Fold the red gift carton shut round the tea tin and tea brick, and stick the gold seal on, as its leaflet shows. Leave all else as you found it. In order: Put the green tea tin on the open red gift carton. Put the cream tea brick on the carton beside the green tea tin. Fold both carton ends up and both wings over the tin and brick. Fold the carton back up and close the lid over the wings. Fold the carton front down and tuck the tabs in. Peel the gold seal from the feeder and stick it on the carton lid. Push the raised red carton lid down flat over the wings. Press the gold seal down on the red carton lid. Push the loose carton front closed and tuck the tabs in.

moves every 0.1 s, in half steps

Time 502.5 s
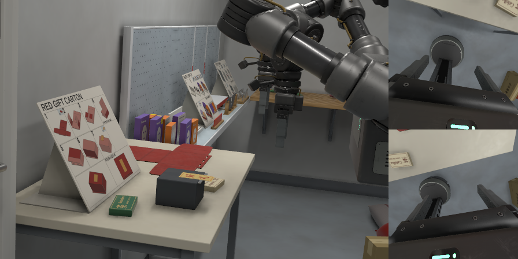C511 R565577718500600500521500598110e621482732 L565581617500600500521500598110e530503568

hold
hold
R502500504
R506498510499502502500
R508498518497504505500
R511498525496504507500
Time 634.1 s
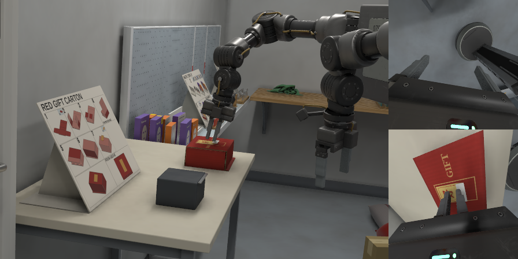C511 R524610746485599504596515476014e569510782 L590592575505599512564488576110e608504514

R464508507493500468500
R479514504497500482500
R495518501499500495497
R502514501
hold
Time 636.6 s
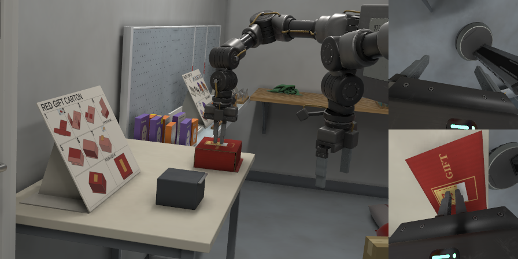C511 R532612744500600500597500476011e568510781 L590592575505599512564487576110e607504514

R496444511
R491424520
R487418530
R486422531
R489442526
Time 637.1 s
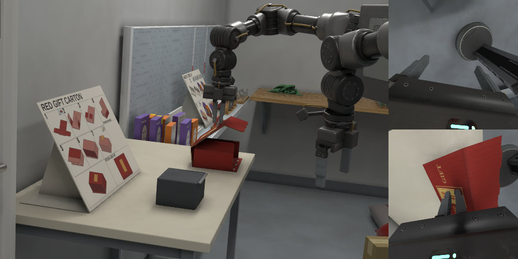C511 R530594749499600500597500476011e573503786 L590592575505599512564487576110e608504514

R492462518
R494478510
R497488505
hold
hold
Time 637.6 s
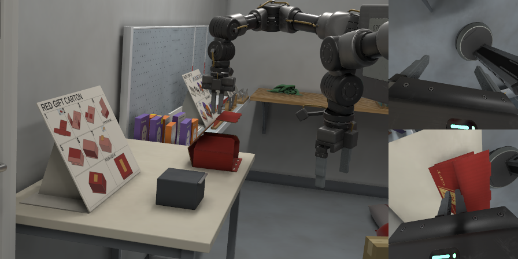C511 R528588752500600500597500476011e574500787 L590592575505599512564487576110e608504514

hold
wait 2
R513510498
R527522497
R535534495e512508511
R539540492
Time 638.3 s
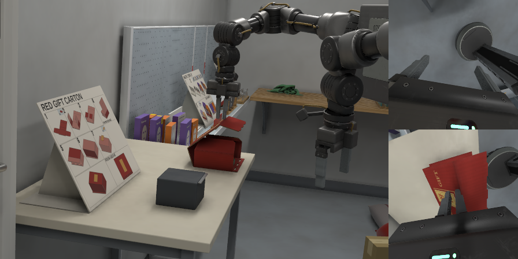C511 R534593751500600500597500476011e576502788 L590592575505599512564487576110e607504514

R539546492
R534552494
R525552496
R521548496
R518544497
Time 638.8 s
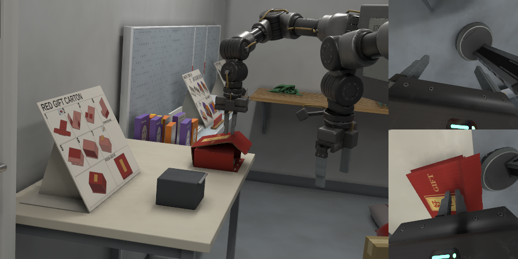C511 R542606750500600500597500476011e577507790 L590592575505599512564487576110e608504514

R515538497
R515526497
R513514498
R510508499
R507504500
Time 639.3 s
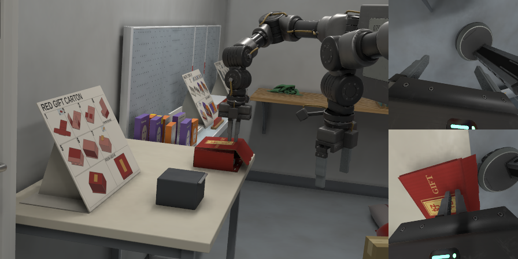C511 R545611749500600500597500476011e577510790 L590592575505599512564487576110e608504514

hold
hold
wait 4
R501502498 L499500502 B501500498
L498500503 B502500496
R500500496 L495500504500502500500 B502500494
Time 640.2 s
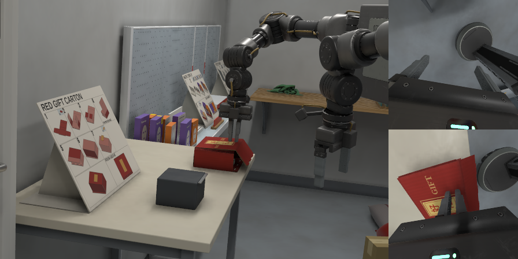C511 R545611749500600500597500476011e578510790 L589592576505599512564487576110e606504514

R500500496500498500500 L494500506 B503500492
R501500494500496500500 L494500506500502500500 B504500489
R501502491 L494500506500502500500 B504500487
R499502486500496500500 L494500506500502500500 B505500486
R497500482500494500500 L495498504 B506500485
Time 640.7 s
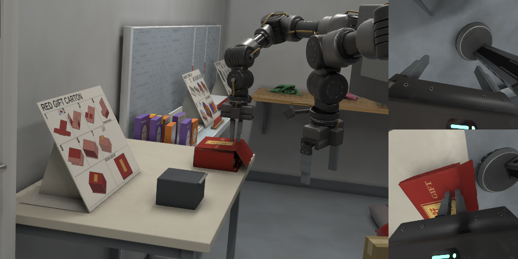C511 R547611751500600500597500474011e580510792 L582592580506599512568487572110e597504518

R494500478500494500500 L496500502500502500500 B507500483
R492500477500494500500 L496500502 B507500482
R493500475500494500500 L497500505 B507500480
R493500475500494500500 L497500505500502500500 B507500479
R493500473500492500500 L497500505 B508500478
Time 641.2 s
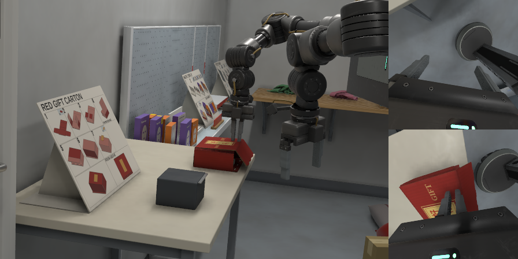C511 R548611753500600500596500473011e581511794 L572592586507599511574487566110e582504524

R490500469500492500500 B509500477
R489500466500492500500e468494475 L498500503 B509500477
R489502466500492500500 B509500476
R488500465500490500500 L499500502 B509500476
R488500465500490500500 L499498502 B509500476
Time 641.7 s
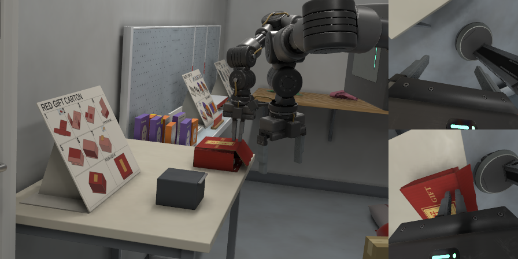C511 R549611753500600500596500472011e580510795 L562592595508599510580487559110e566504531

R487500462500490500500 B509500476
R486500464500490500500 B509500476
R486500464500490500500 B509500476
R486500464500492500500 B509500477
R486500464500492500500 L501500498 B509500478
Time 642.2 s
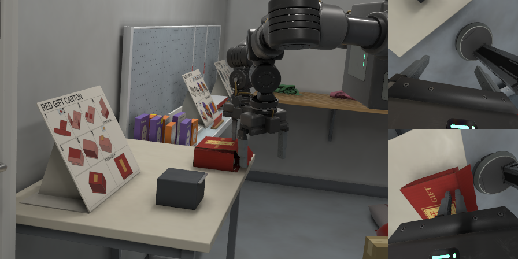C511 R549611754500600500596500472011e580510795 L552592604509599510585487551110e550504540

R486500464500490500500 B508500478
R485500466500490500500 L502500497 B507500480
R487500467500492500500 B507500481
R487500467500492500500 L503500495 B507500483
R486500469500492500500 L503500495500498500500 B506500484
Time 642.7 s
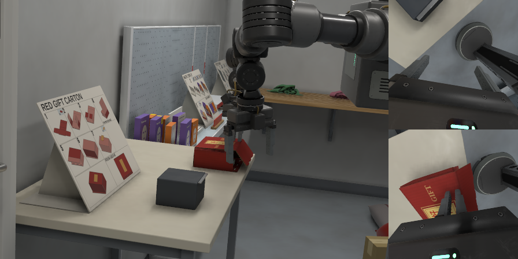C511 R548611753500600501596500473011e579511795 L545592611510599509588487545110e538504548

R485500473499494502500 L503500495 B506500486
R487500474499494502500 L503500495 B505500487
R489500480500494500500 L501500494500498500500 B504500489
R490500481500494500500 L504500493 B503500492
R491500483500496500500 L504500493 B503500494
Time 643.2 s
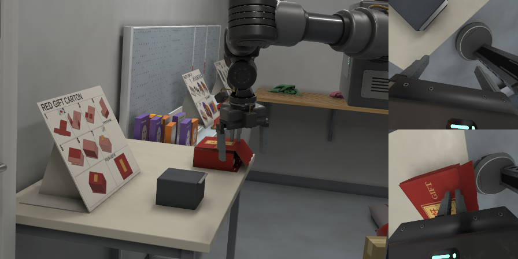C511 R547611752500600500597500474011e578511794 L541592615510599508590487543110e532504552

R492500486500496500500e486496488 L502500492500498500500 B502500496
R493500489e486496488 L502500492 B501500497
R493500492500498500500e494498494 L504500493500498500500
R494500494e494500494 L503500495
R494500494 L502498497
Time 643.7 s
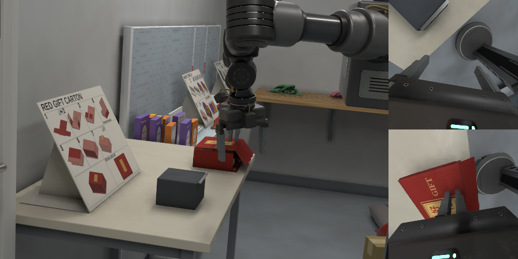C511 R545611750500600500597500475011e576511792 L541592614510599508589487543110e531505551

R498500496
hold
L501500498500498500500
L501500498
L500500500
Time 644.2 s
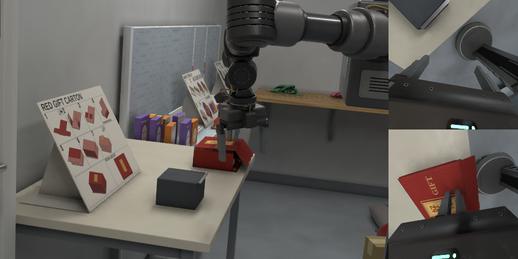C511 R545611749500600500597500475011e575511791 L541592614510599509589487544110e532505551

hold
hold
R500500500 L499504525505500503494
L500508553509500508480
L501512586515500511500
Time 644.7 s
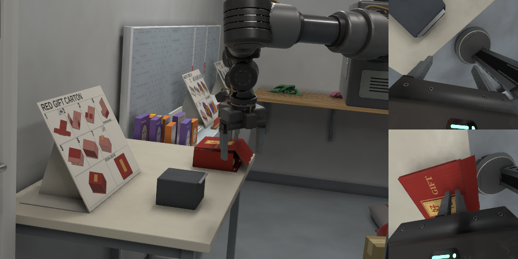C511 R545611749500600500597500475011e575511791 L541593621506599513589489543090e530506554

L501514611518500513482
L501514627522500515500e467528585
L500516632523500516486
L500516632523500516500
L499514631523500516485
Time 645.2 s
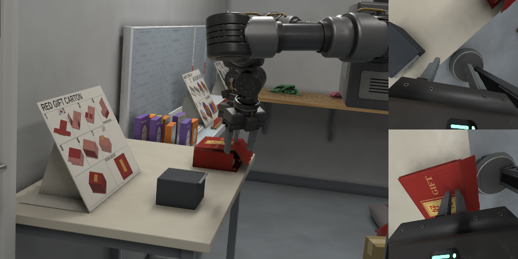C511 R545611749500600500597500475011e575511792 L541597655494595532591492541055e523515576

L499516633525500517500
L499516633525500517486e497546589
L500514632523500516500
L500514632523502516485
L501514630525502517500
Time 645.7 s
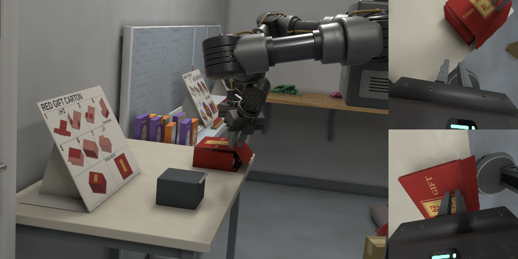C511 R545611749500600500597500475011e575511791 L541601690482584551592496539019e522528600

L499512631525500517488e520560569
L499514626523500516500e524554567
L500512620523500516493e527552562
L499508590518500513500
L499506557511500509500
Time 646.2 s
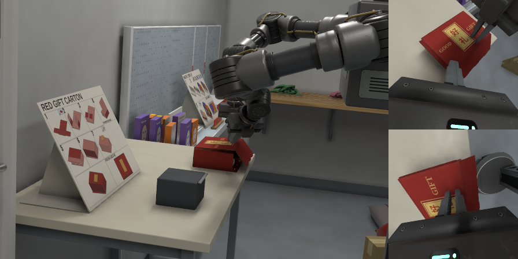C511 R545611750500600500597500475011e575511791 L542604720473571565592500539000e529541617

L497502533509500505500
L500502516
hold
L499500502
hold
hold
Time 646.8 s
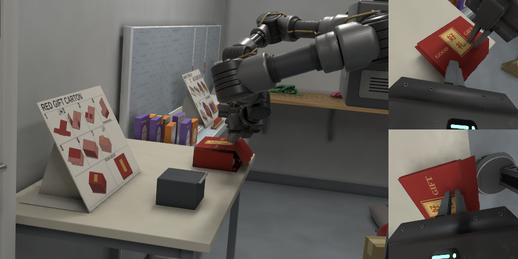C511 R545611750500600500597500475011e575511791 L541605723472568567592500539000e530544619

hold
L488506481
L475512463e489498459
L464520447e487498442
L459526444502500501500e491502439
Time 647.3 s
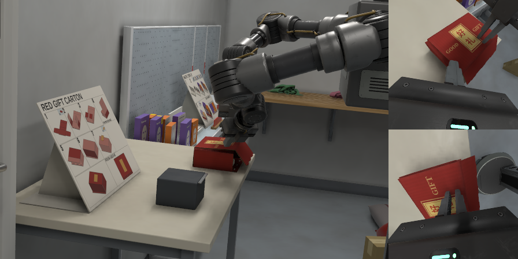C511 R545611750500600500597500475011e575511791 L536608715472568567592500539000e528543612

L460542461
L466552487
L476542509
L489526519
L498512524
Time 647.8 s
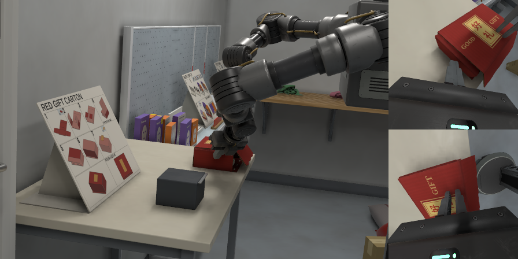C511 R545611749500600500597500475011e575511791 L529618714472568568592500539000e530548608

L503506523
L504500514
L502498504
L504488489
L510474478e488480481
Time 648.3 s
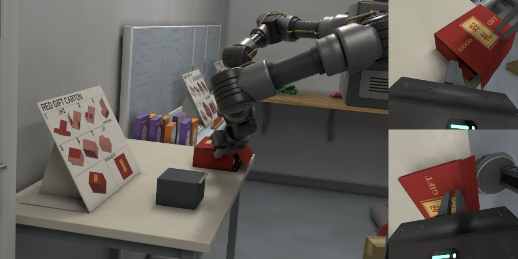C511 R545611749500600500597500475011e575511791 L530616715472568568592500539000e530549610

L518456485
L526448503
L532460528
L539482545e509496553
L535500548
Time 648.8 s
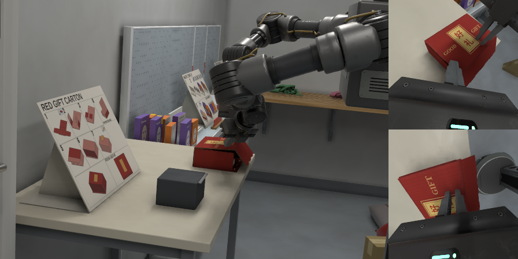C511 R545611749500600500597500475011e575511791 L538607720472568568592500539000e529544614

L528508539
L518514522
L507516508
L502512501
L500508500
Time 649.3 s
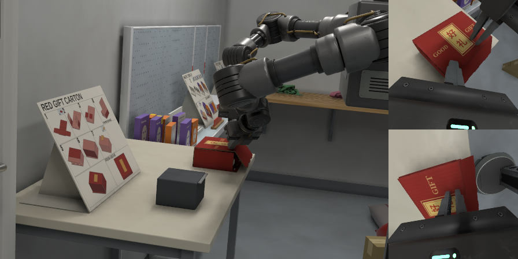C511 R545611749500600500597500475011e575511791 L541611725471568568592500539000e532547620

hold
hold
hold
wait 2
R492494486500496500500
R484492472499492502500
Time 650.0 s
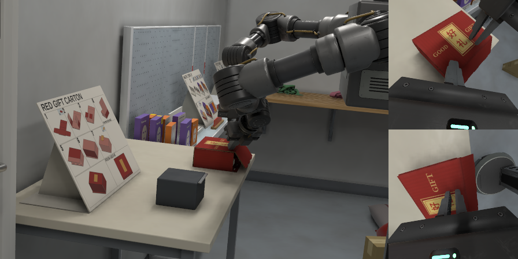C511 R544610748500600500597500477011e574510791 L541611725471568568592500539000e532548620

R478498466
R479508469
R486514480
R494518494
hold
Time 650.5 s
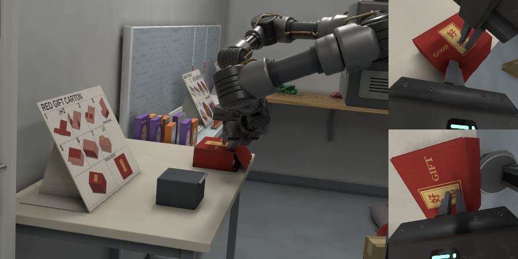C511 R540613742500600500598500479011e570512786 L541611724471568568592500539000e532548620

R499504502
R494494503
R486484504
R471488506
R464500507
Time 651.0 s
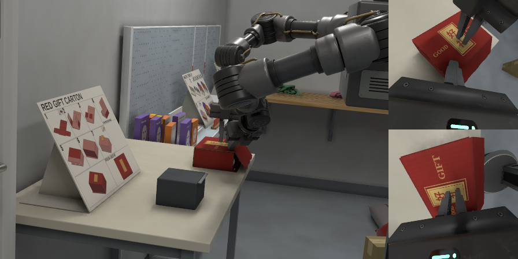C511 R536611744500600500598500479011e569511785 L541611725471568568592500539000e532548620

R474510506
R490516501
R500512500
R500504500
R495494501
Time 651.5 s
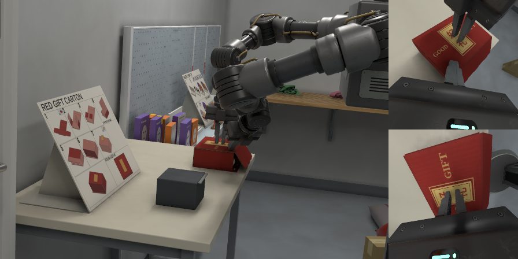C511 R533613744500600500598500479011e568512784 L541611724471568568592500539000e532548620

R486486504
R472488505
R464498507
R472510505
R489518503
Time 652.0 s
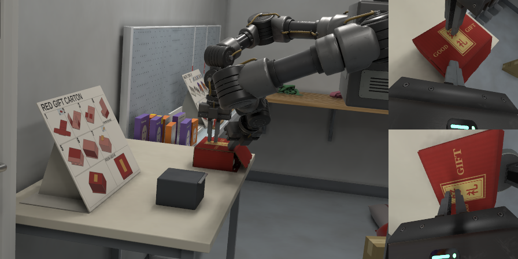C511 R527612745500600500598500479011e566512781 L541611724471568568592500539000e532548620

hold
R502506501500500500500
hold
hold
R501492498500500500513
R501482498500500500537
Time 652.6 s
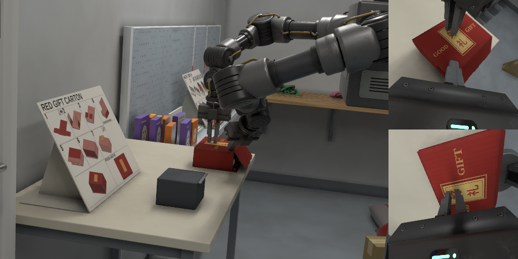C511 R527612745500600500598500479017e566512781 L541611724472568568592500539000e532548620

R499480495498500499500
R496486491497500498540
R495494488497500498527
R494498487497500498537
R495500488498500496500
